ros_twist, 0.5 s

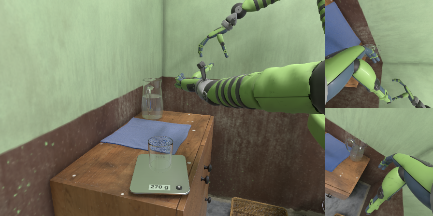R 608 -391 335, 0 0 -100, 100 0 0, 118, tips 15 -28 141, 23 111 144, 6 111 144. L 635 13 296, -1 -96 28, -90 13 41, 112, tips 15 23 143, 23 -104 144, 6 -104 144. Camera 486 935 421, 29 -91 -29, -95 -30 1

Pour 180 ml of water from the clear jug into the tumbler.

right_twist: {linear: {x: 0.000, y: -0.001, z: 0.000}, angular: {x: 0.00, y: 0.00, z: 0.00}}
right_gripper: {position: 0.118}
right_thumb: {thumb_x: 0.000, thumb_y: 0.000, thumb_z: 0.000}
right_index: {index_x: 0.000, index_y: 0.000, index_z: 0.000}
right_middle: {middle_x: 0.000, middle_y: 0.000, middle_z: 0.000}
left_twist: {linear: {x: 0.126, y: -0.114, z: 0.038}, angular: {x: -0.45, y: 0.22, z: 0.41}}
left_gripper: {position: 0.112}
left_thumb: {thumb_x: 0.000, thumb_y: 0.000, thumb_z: 0.000}
left_index: {index_x: 0.000, index_y: 0.000, index_z: 0.000}
left_middle: {middle_x: 0.000, middle_y: 0.000, middle_z: 0.000}
